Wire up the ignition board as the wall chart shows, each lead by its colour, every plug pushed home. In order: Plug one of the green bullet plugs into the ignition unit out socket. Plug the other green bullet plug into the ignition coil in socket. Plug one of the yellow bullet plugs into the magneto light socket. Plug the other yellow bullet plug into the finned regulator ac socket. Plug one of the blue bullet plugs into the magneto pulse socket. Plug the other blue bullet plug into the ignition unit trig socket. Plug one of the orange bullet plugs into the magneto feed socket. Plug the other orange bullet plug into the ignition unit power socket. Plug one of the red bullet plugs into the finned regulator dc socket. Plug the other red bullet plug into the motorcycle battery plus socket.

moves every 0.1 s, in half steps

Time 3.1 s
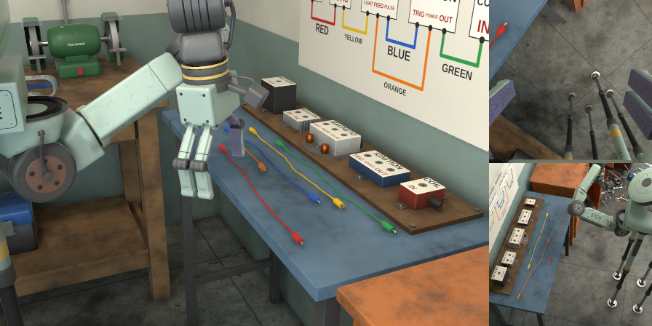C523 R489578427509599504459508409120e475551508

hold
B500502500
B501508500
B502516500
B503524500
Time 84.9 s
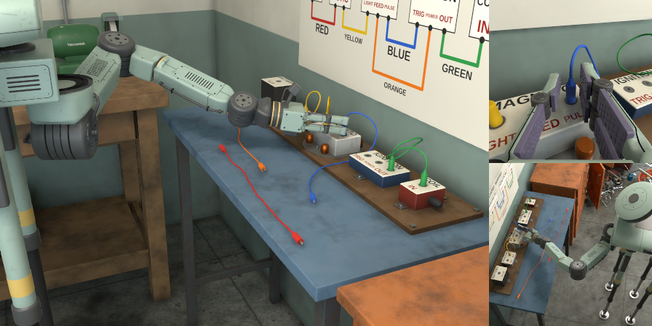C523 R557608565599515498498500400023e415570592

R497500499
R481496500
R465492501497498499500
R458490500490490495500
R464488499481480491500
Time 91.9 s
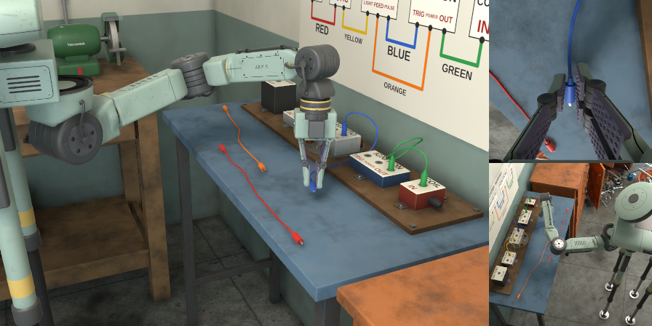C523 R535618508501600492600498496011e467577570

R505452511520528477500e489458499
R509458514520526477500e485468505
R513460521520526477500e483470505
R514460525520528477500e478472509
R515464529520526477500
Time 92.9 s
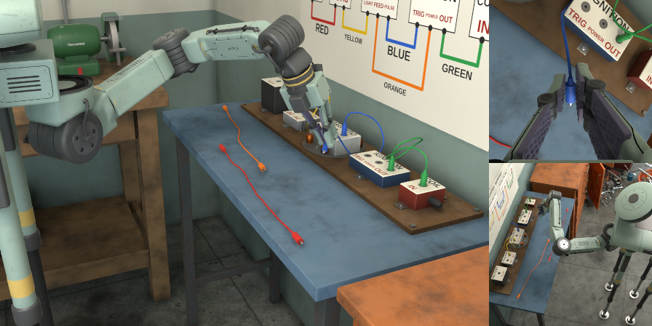C523 R543599521545588518579471446011e456565575

R527482533526520475500e473488513
R529486533526520475500e471488513
R530490530528520477500e475496514
R530494530528518477500e479502513
R532500528530516476500
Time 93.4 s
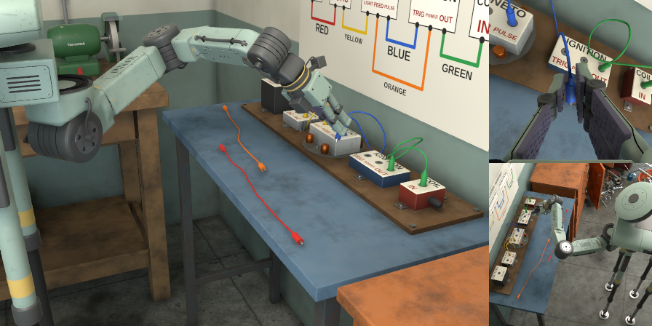C523 R551595529566570527561471426011e450563579

R533502525528512477500
R534508523530510476500
R532512522532510475500
R532518522534508475500
R531520520533504477500
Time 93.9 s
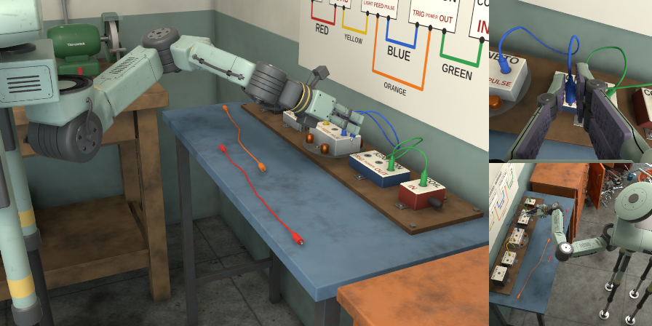C523 R559598535582545536548482414012e449565580

R533524517533502477500
R532528515533500477500
R529532514533496477500
R526532511531496478500
R517520507521498485500
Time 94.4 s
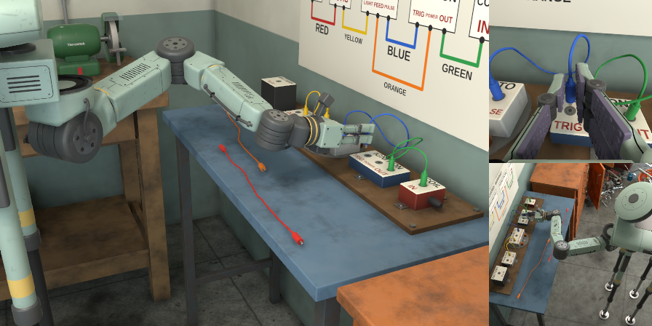C523 R567605539587516546547498412012e457571577

hold
hold
hold
R499508498
R501514497
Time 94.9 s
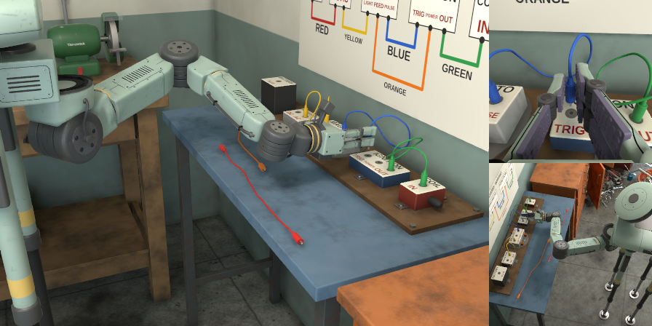C523 R568606539588512546547500412012e458573576

R501516497501500497500
R500516500
R500518500
R500522500
R500524500499500503500
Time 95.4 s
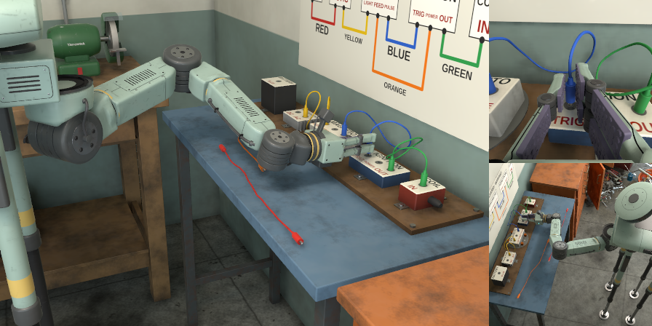C523 R568610539588510546547500412012e459576576

R500530500498500507500
R503536501497500509500
R503542501495500510500
hold
R503532501
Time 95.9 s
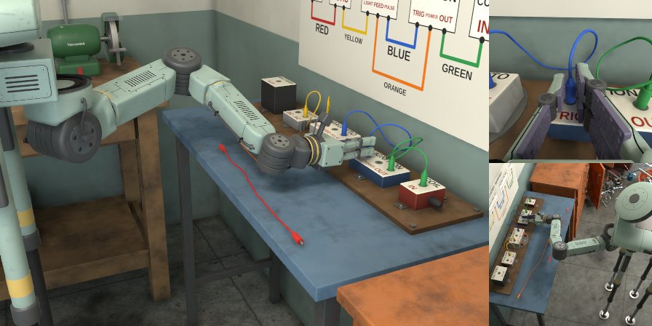C523 R568612539588511546547500412012e460577576

R503516501498500507500e499490498
R500502500499500503500
R500498500
hold
hold
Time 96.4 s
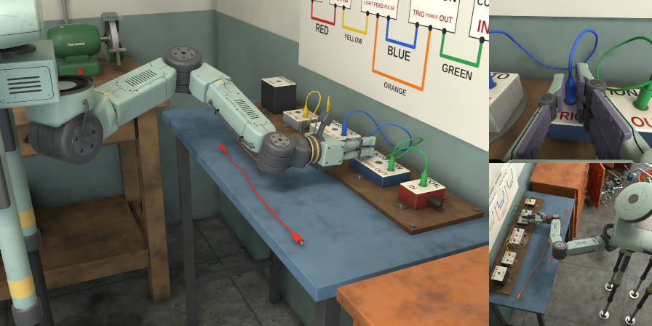C523 R568612539588512546547500412012e459576576

hold
hold
R500496500
hold
hold
R500496500502500499511
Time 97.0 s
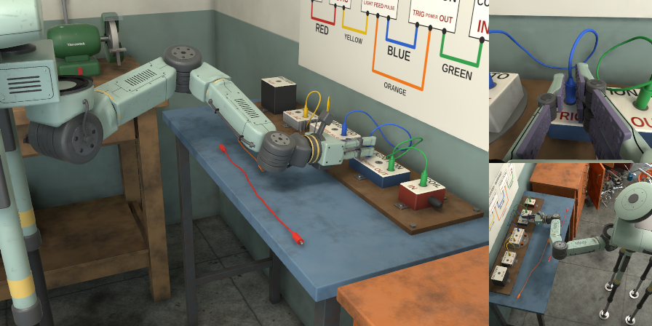C523 R568612539588512546547500412012e459575576

hold
hold
hold
hold
hold
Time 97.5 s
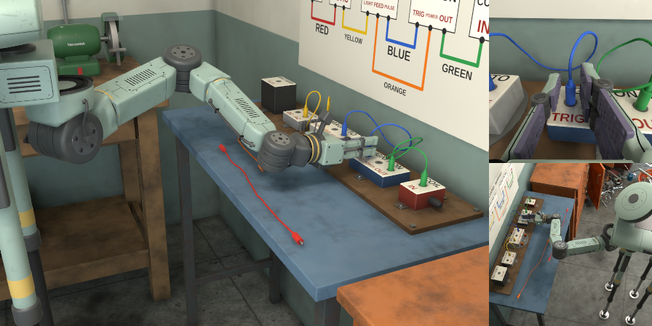C523 R568611539588512547547500412023e459575576

R490500495
R474496485
R461488483499508498500
R458484486498522494500
R456482493498534492500
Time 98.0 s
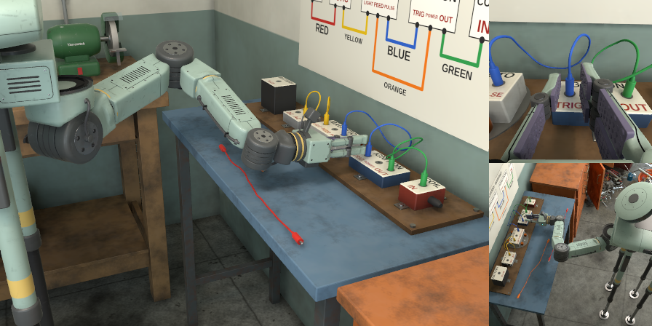C523 R560609536592510538538499407023e454573579

R454482493500538492500
R453480498502540493500
R451480505503540497500
R448478514506538500500
R443476520511538501500
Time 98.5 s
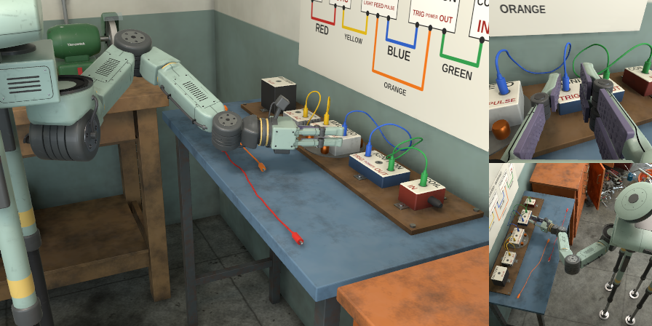C523 R548604537600507505505501400023e426568589

R444478528516538503500
R445480538519536507500
R446480550521532508500
R445482559524530509500
R447484565526526511500
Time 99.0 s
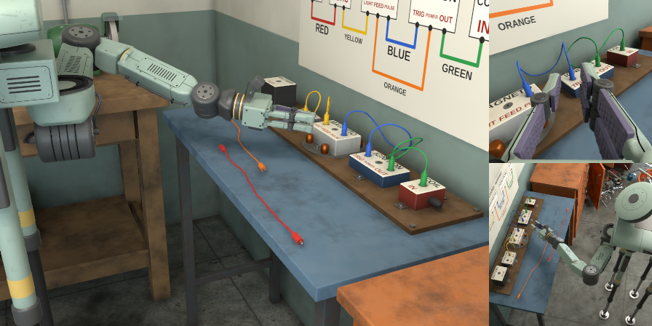C523 R533599548596515478475518405023e394565590

R445486574529524512500
R447488577531524511500
R452490580529522512500
R453492584531520513500
R453494586531520513500
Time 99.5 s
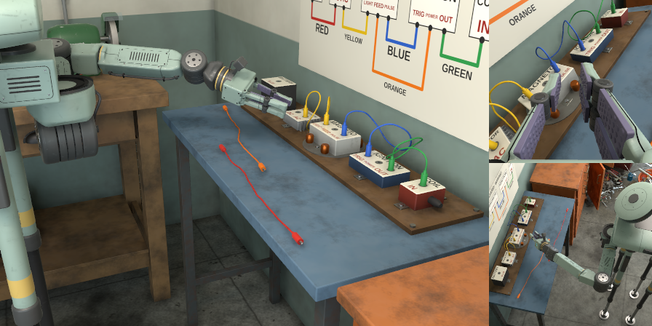C523 R520596569588533467455539420023e376572587

R453496590531520513500
R452498595530518516500
R454500596531518518500e506486500
R457500597531518518500e515478502
R456502602531518518500e522476504
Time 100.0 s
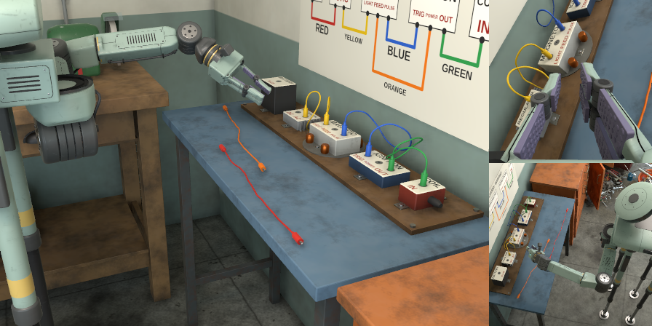C523 R507596594576555465437550441023e375573587

R457506604531516518500e526476504
R456506602529514520500
R459508603528514523500
R459510605529512525500
R459514605529512527500
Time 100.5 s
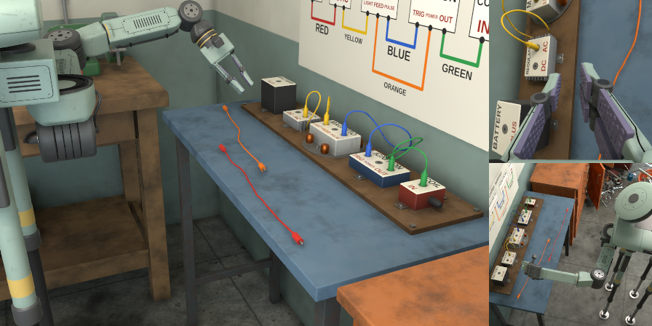C523 R496598621560575472421549463023e384567588

R462514600528510529500e562464504
R465516597526508530500
R470518591527506532500
R472520584525504532500
R476520577525502534500
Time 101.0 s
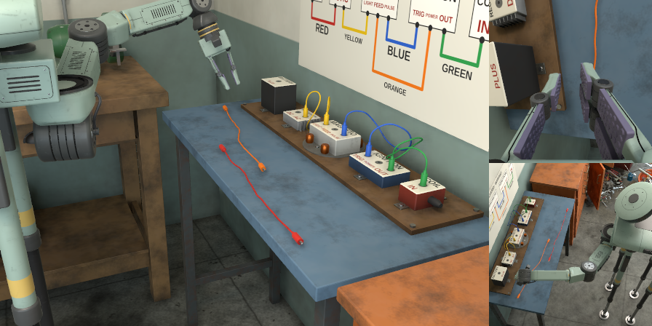C523 R487602643539591486409535476023e400561589

R478522570525500534500
R483522560523498535500
R486522550523496535500
R494522535521496533500
R499524523521496533500
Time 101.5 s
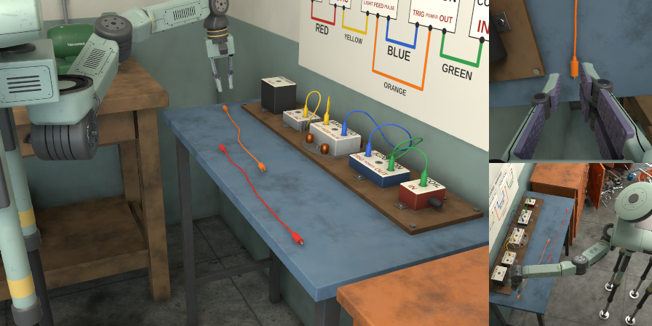C523 R482608658507600506403508479023e415559588

R502522514517496528500
hold
R501502502504498505500
hold
hold
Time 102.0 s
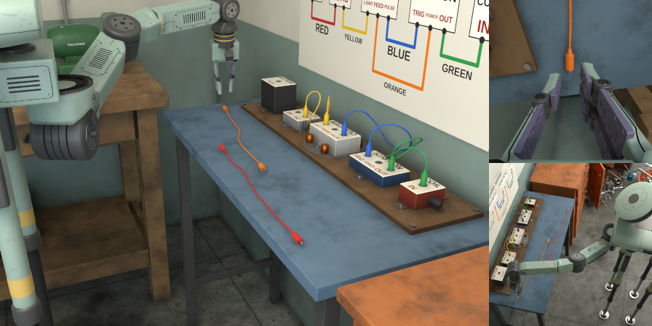C523 R482610659497599512403500477023e421559587

hold
hold
R503502501
hold
R502502499
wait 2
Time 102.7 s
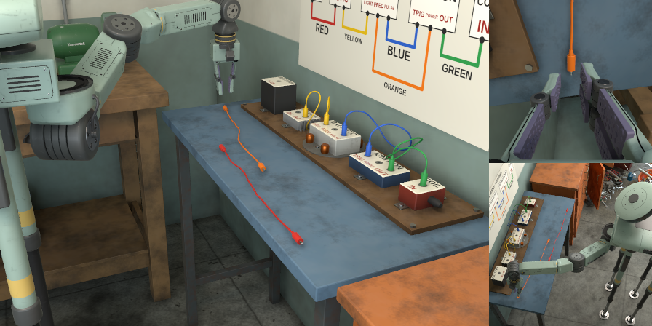C523 R482610659497599512403500477023e421559587

R501522491
R503544484
R503558484
R503556489
R502544493
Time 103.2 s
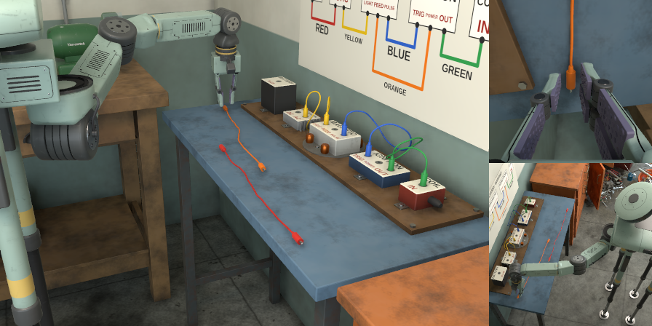C523 R483620656497599512403500477023e417561589

R499530498
R498516501
R500510500
hold
R502504499500500500477
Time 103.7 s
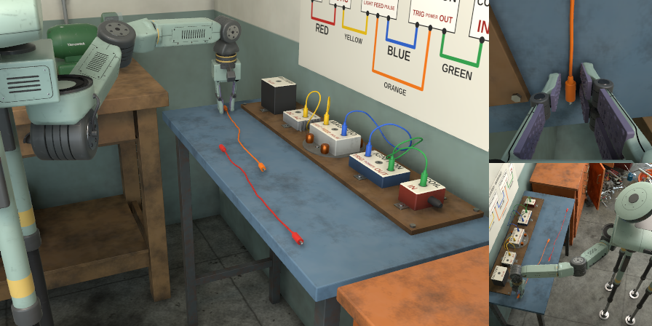C523 R483625656497599512403500477023e416563590

hold
hold
hold
hold
hold
